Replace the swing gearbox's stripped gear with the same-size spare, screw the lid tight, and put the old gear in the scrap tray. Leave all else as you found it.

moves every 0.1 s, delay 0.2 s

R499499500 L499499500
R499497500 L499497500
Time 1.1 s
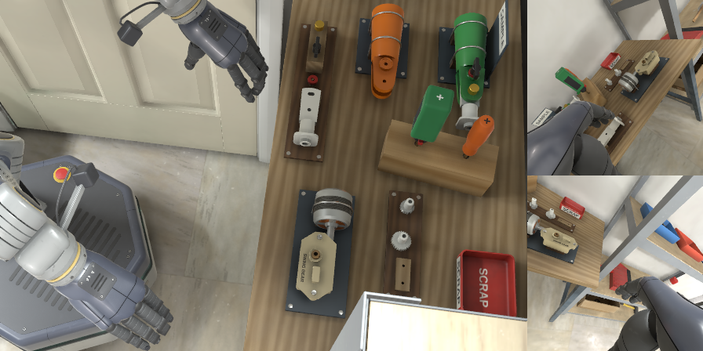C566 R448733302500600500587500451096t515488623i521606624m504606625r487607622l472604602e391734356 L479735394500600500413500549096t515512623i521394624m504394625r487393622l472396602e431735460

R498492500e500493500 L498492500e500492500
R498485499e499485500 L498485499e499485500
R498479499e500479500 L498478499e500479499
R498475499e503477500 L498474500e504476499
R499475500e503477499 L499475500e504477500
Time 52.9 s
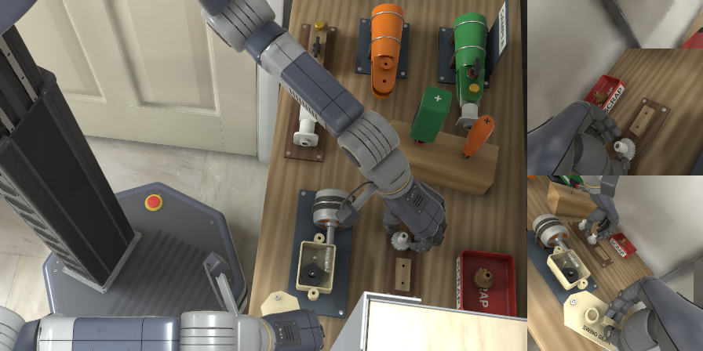C566 R505754293500600500598500522007t515534624i523556625m507557625r490543556l478542551e405720284 L555768337500600501416499554031t515476625i521430625m504431625r487430622l472428610e486719414

hold
Lt500495500i500504500m500504500r500504500l500504500
Lt500494500i500505500r500505500l500505500
Lt500494500i500505500m500505500r500505500l500506500
Lt500495500i500505500m500505500r500505500l501506500
Lt500496500i500505500m500505500r500505500l501506500
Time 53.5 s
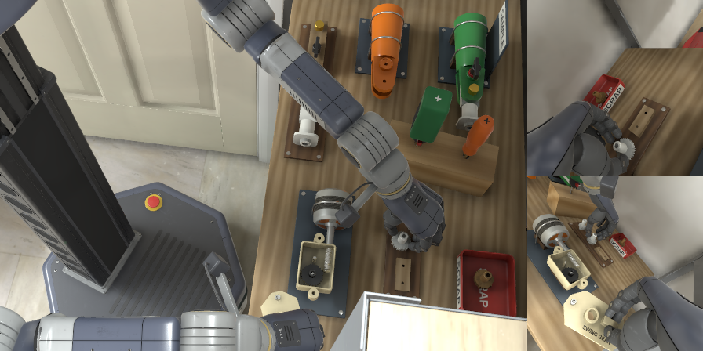C566 R505754293500600500598500522007t515534624i523556625m507557625r490543556l478542551e405720284 L555768337500600501416500554023t515472625i521434625m504434625r487434622l472432610e485719414

Lt500495500i500505500m500505500r500505500l500506500
Lt500495500i500505500m500505500r500505500l500506499
Lt500495500i500505500m500505500r500505500l500506499
Lt499500500i500501500m500505500r500505500l500506500
Lm500505500r500505500
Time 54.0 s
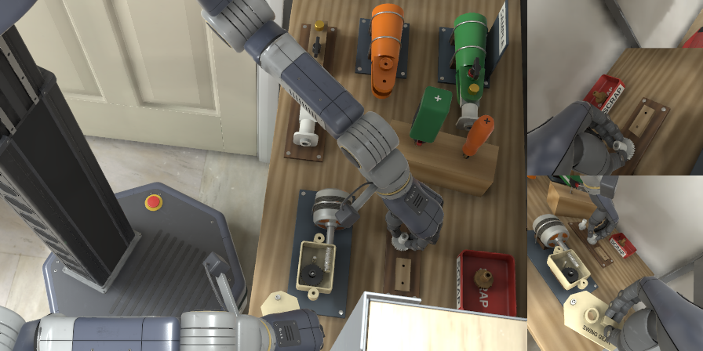C566 R505754293500600500598500522007t515534624i523556625m507557625r490543556l478542551e405720284 L555768337500600501416500554010t515466625i521440626m504441625r487441622l472441609e485719414

Lt500500499m500505500r500505500l500503500
Lt501496499i500502499m500500499
Lt501490498i500505499m500500499
Lt501486496i500507498m500501498
Lm500503499
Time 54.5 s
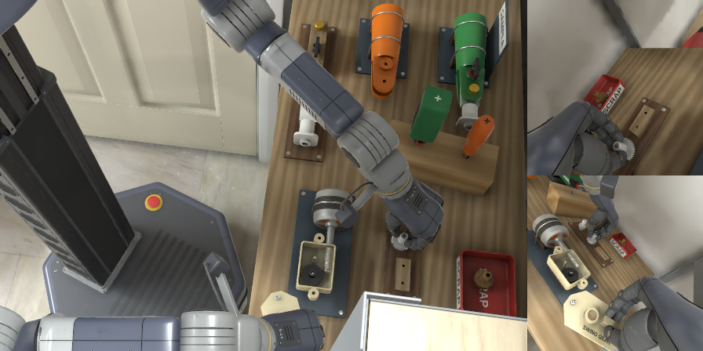C566 R505754293500600500598500522007t515534624i523556625m507557625r490543556l478542551e405720284 L555768337500600501416500554007t515466625i521441625m504446625r487448622l472447609e485719414

L499497501i499509497m500504498r500501500
Rt503515495 L499494501t501490497
L499488500
L499482500
L499473500e509497503
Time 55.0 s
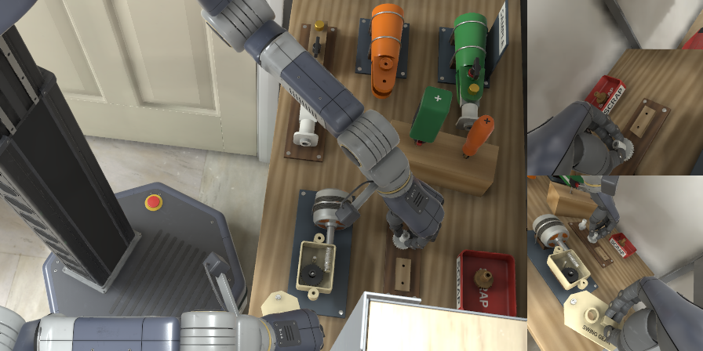C566 R505754293500600500598500522007t515534624i523556625m507557625r490543556l478542551e405720284 L555767337500600500416500554004t515463624i521441626m504446625r487449622l472447609e485719414

L497467500e511496504
L487470498500503500500e504498503
L474477494500507500500e494502502
L459488490500510500500e481507500
L449496489500513500500
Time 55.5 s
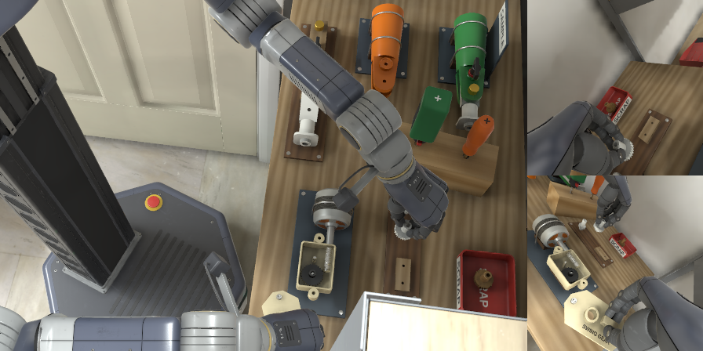C566 R506754293500600500598500522007t515534624i523556625m507556625r490543556l478542551e405720284 L551752337500600500418500557005t514463624i521441626m504446625r487449622l472447609e488718416

L445499488500514500500t502490497m501503499
L448500488500514501500t502488496i499510496
L460502491500511501500t502490497i499509497e463506488
L473505494500507500500e479502497
L480507495500506500500e500498511
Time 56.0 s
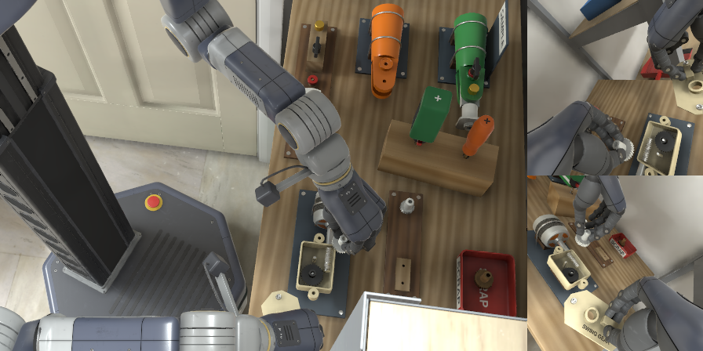C566 R505754293500600500598500522007t515534624i523556625m507556625r490543556l478542551e405720284 L525750330500600500434500575005t515463624i521441626m504446625r487449622l472447609e469723412

L487510498e510497516
L494512501e508497512
L498508501e504499506
hold
hold
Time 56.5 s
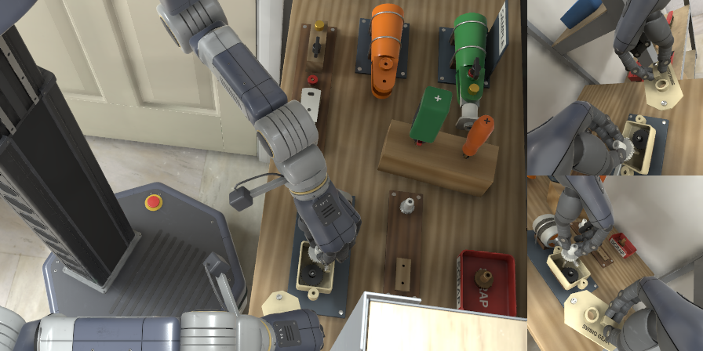C566 R505754293500600500598500522007t515534624i523556625m507556625r490543556l478542551e405720284 L518755328500600500439500579005t515463624i521441626m504446625r487449622l472447609e467723416

Li500509497m500502500
L499500501
hold
L498502502499500499500
L496504502
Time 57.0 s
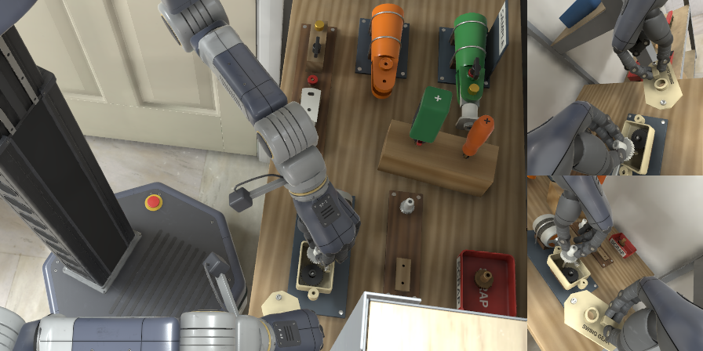C566 R505754293500600500598500522007t515534624i523556625m507556625r490543556l478542551e405720284 L517755328500600500439500579005t515463624i521441626m504446626r487449622l472447609e468723417

L496506502499500499500
L498507501
L499509501
L499510501
L499509501
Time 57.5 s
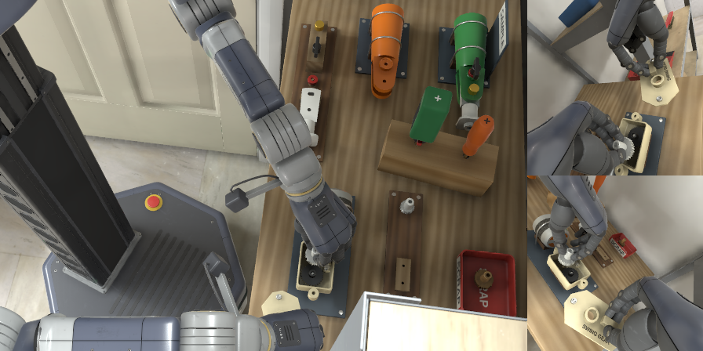C566 R505754293500600500598500522007t515534624i523556625m507556625r490543556l478542551e405720284 L517758328501600498439502579005t515463624i521441626m504446626r487449622l472447609e470721421

L499506501
L499503501
L499501501
Rt501515495i499493498m499493497
L499500501
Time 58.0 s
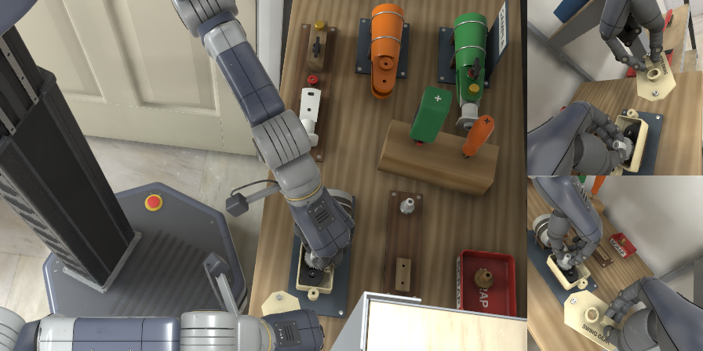C566 R505754293500600500598500522007t515534624i523556625m507556625r490543556l478542551e405720284 L517762328501600499439502579005t515463624i521441626m504446626r487449622l472447609e471721422

hold
hold
Lt501495498i499505498m500501499
Lt500501500i500501500m500501500
Lt500502500i500498500m500498500r500498500l500498500
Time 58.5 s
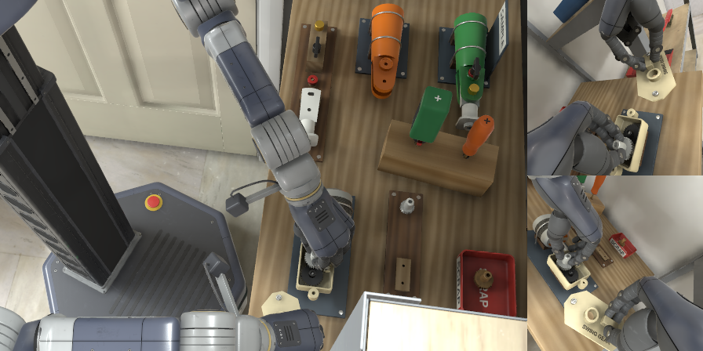C566 R505754293500600500598500522007t515534624i524557626m506557625r490543556l478542551e405720284 L517762328501600499439502579005t515463624i521441626m504446626r487449622l472447609e471721422

Lt500502500i500497500m500497500r500497500l500497500
Lt500503500i500496500m500495500r500495500l500495500
Lt500507500i500492500m500492500r500493499l500488500
Lt500515500i500486500m500485500r500482500l499482500
Lt500521500i500481500m500483500r500473500l499479501
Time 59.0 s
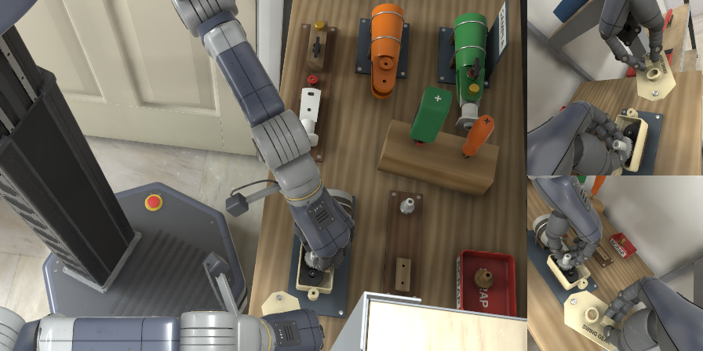C566 R505754293500600500598500522007t515534624i524557626m506557625r490543556l478542551e405720284 L517762329501600499439502579012t515467624i521437626m504442626r487446622l472443609e471721422

Lt500520500i500482500m500480500r500477501l498478501
Lm500485500l501485500
Lm500490500r500492500
Ll502497499
hold
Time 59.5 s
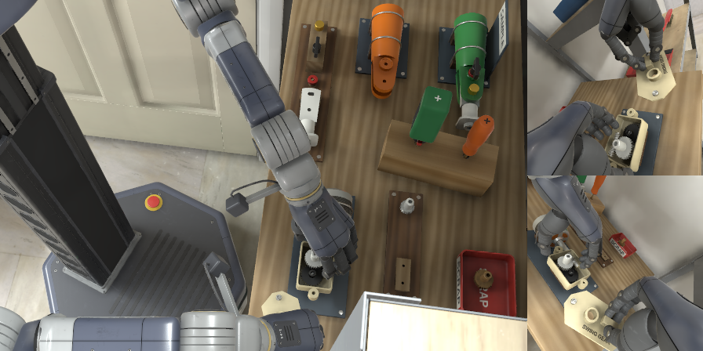C566 R505754293500600500598500522007t515534624i524557626m506557625r490543556l478542551e405720284 L517762329501600499439502579060t515491625i521415626m504417626r487418622l471414610e471721422

hold
L499497500
L499493501
L500485502500501500500
L502477503500502500500e496502493
L506470507500504500500e496502492
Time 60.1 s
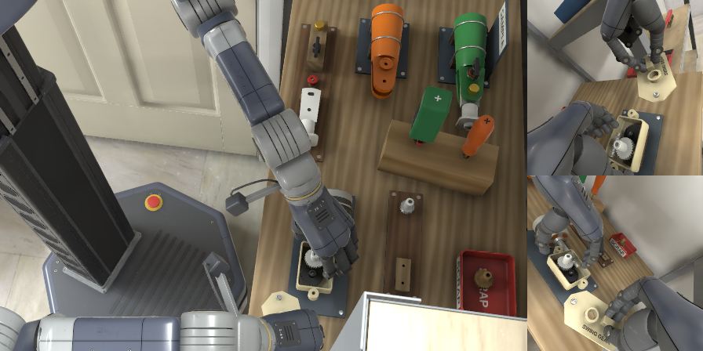C566 R505754293500600500598500522007t515534624i524557626m506557625r490543556l478542551e405720284 L517761328501600499439502579063t515492624i521414626m504415626r487414622l472411609e471721422

R500500503500501500500 L513466515500508500500e502501494
R503500509500504500500 L520465522500512500500e516497503
R507499519500507500500 L527466528501515500500
R511499527500509500500 L530466531501517500500
R514499532500511499500i499492496 L531465531500518501500
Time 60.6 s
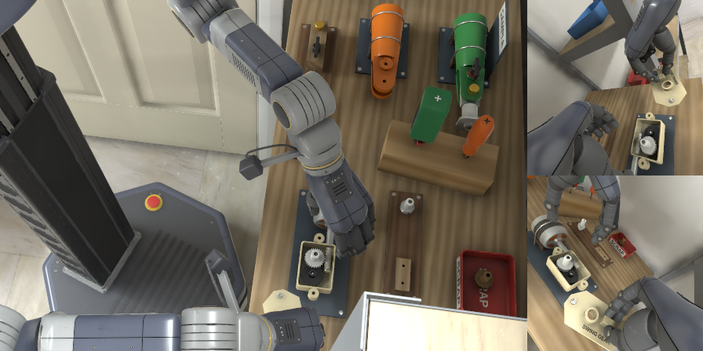C566 R506754294500600501598500519007t515534624i524557626m506557625r490543556l478542551e406721285 L522745334501600499449502586063t515492624i521414626m504415626r487414622l472411609e473721421

R514499533500513499500 L531466531500518501500
R513499533500513500500 L530465530500517500500
R512499530501512500500 L529467530500517500500
R511499526501510499500 L529472531500518501500
R507500519500507499500 L530479532500518501500
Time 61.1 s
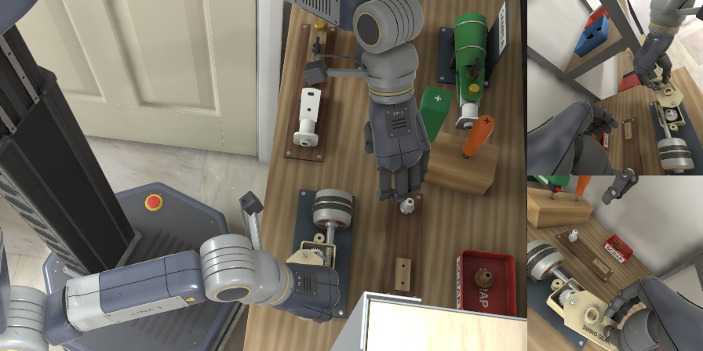C566 R514754311500600501600500498007t515534624i524556625m506557625r490543556l478542551e414722290 L540726351501600500480500598063t515492624i521414626m504415626r487414622l472411609e496708433

R503501511500504499500 L530486533500518500500e522473510
R500504504 L527492533500518500500
R498506501 L524497531500516500500
R498507499 L519499524500512499500
R498507499 L512499515501508499500
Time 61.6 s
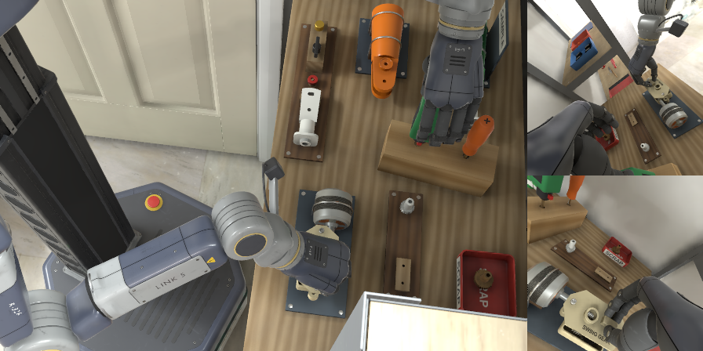C566 R518755320501600501599499486007t515534624i525556625m506557625r490543556l478542551e421721289 L557716369500600500514501599063t515492624i521414626m504415626r487414622l472411609e509693439

R499505499 L506499508501505500500
R499503500 L501500503
R499502500
hold
hold
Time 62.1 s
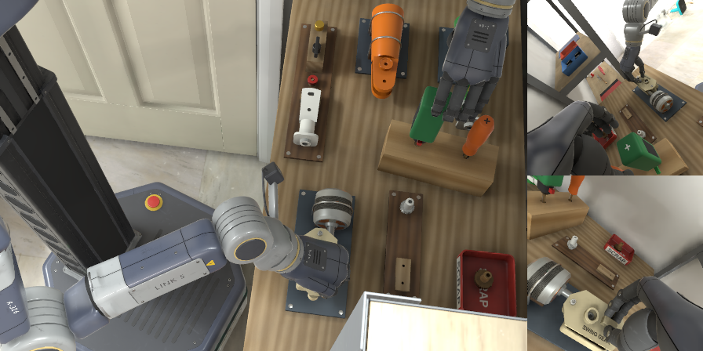C566 R518758320501600501599499487007t515534624i525556625m506557625r490543556l478542551e420722290 L564716377500600500528500596063t515492624i521414626m504415626r487414622l472411609e513688439

hold
hold
hold
L498500499
hold
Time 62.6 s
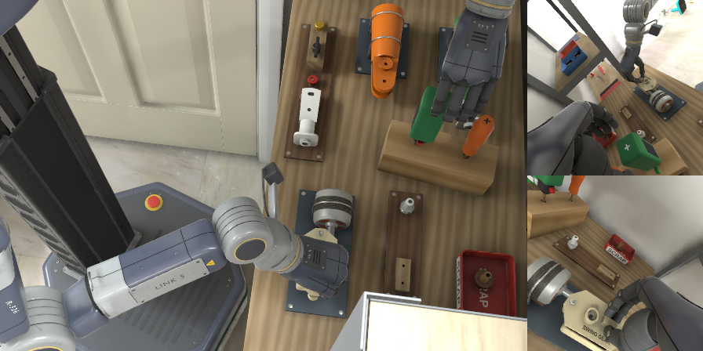C566 R518759320501600501599499487007t515534624i525556625m506557625r490543556l478542551e420722290 L564716377500600500528500596063t515492624i521414626m504415626r487414622l472411609e513689439

L498499499
hold
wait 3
R498500499499501501500 L498504499t500495500i500503500m500505500r500505500l500505500
R497501499498503501500 L498511499
R498502499 L497520500
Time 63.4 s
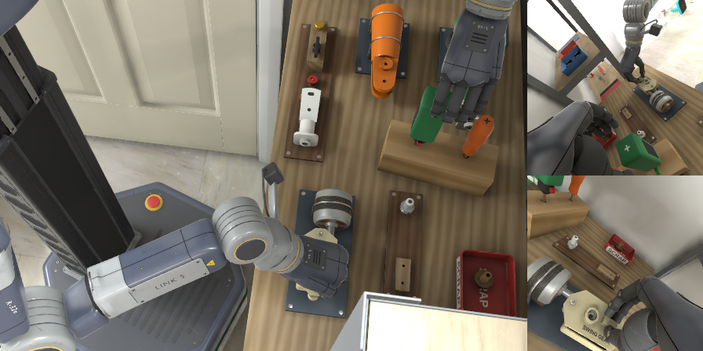C566 R518759320501600501599499487007t515534624i525556625m506557625r490543556l478542551e420722290 L563716377500600500528500596063t515492624i521414626m504415626r487414622l472411609e513689439

R498504499 L496527500500501500500i500503500l500501500e493509499
L496528500t500497500i500501500m500501500e493508499
L496525500t500499500i500502500
R499500500 L497517499t500496500m500501500
L498509499t500501500m500500499
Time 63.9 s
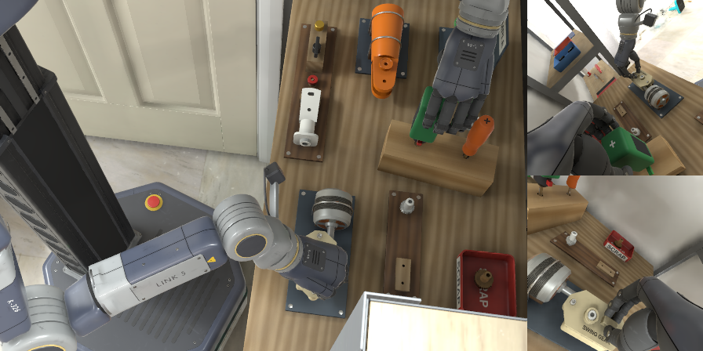C566 R517760319500600499599500484007t515534624i525556625m506557625r490543556l478542551e420722290 L563728377500600500529500596053t515487624i521418626m504419626r487419622l472417609e510693439

R499499500500500500500 L499503500
Lm500499500
hold
hold
hold
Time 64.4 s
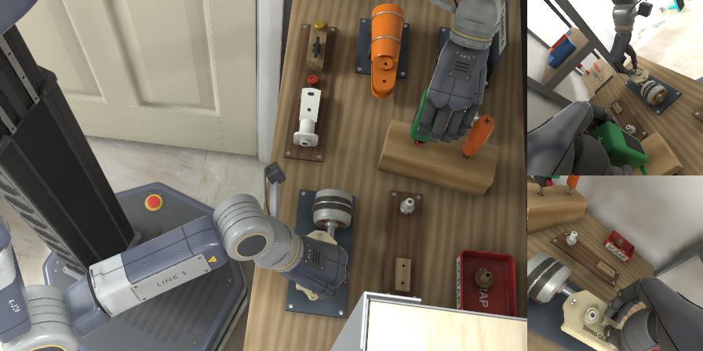C566 R517760319500600499599500484007t515534624i525556625m506557625r490543556l478542551e421722290 L562733377500600500529500596052t515487624i521419626m504419625r487419622l472417610e508695438

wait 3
R498501499
R498503499
R499503499500500501500
R499503500t503515495i498493498
hold
hold
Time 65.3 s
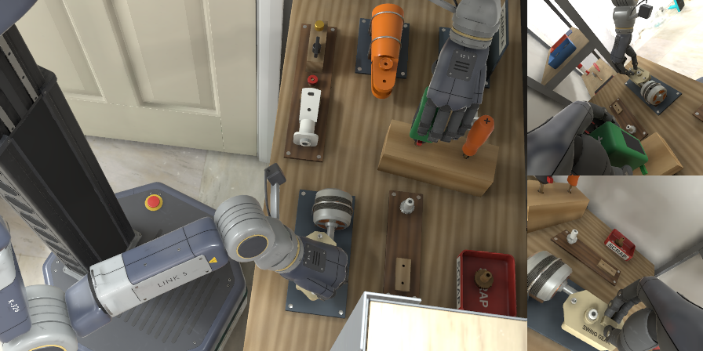C566 R517761319499600499599501484007t515534624i525556625m506557625r490543556l478542551e421722290 L562733377500600500529500596053t515487624i521419626m504419625r487419622l472417610e508695438

Rt502512496i498494498m500494497 Lt500496500i500504500m500504500r500504500l500503500
R498500499t500504499i500498499m500498499 Lt500495500i500505500m500505500r500505500l500504500
Rt500499500i500501500m500501500 Li500506500m500505500r500505500
Rt500498500i501502500m500502500 Lt500496500i500506500m500505500r500505500l500504500
Rt500497500i500504500m500504500 Lt500496500i500507500m500505500r500506500l500504500
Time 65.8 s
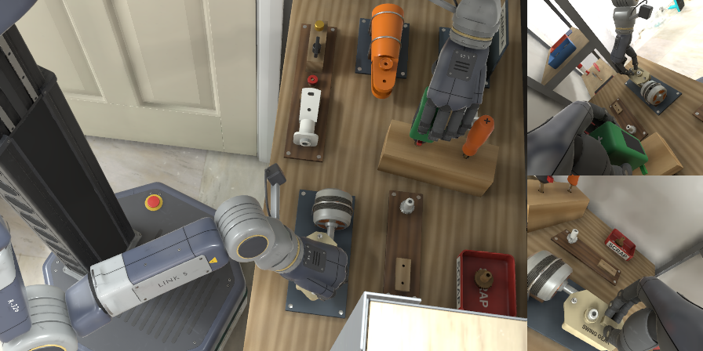C566 R517762319499600499599501484008t515533624i524556625m507557625r490543556l478542551e421722290 L562733377500600500529500596045t515483625i521423626m504423625r487422622l472420610e508695438

Rt500496500i500505500m500504500 Lt500496500i500507500m500505500r500506500l500504500
Rt500488500i501512500m500513500r500498504l500498504 Lt500501500i500502500m500505500r500506500l500504500
Rt500478500i500520500m500518500l500499503 Lt501488498i499507498m500502499r500506500l500508500
Rt500468499i501534499m500523501r500498507l501498506 Lt502476494i499513496m500504498
Rt500473500i499535498m500528500r500500504l501500503 Lt503465489i499517495m500506497
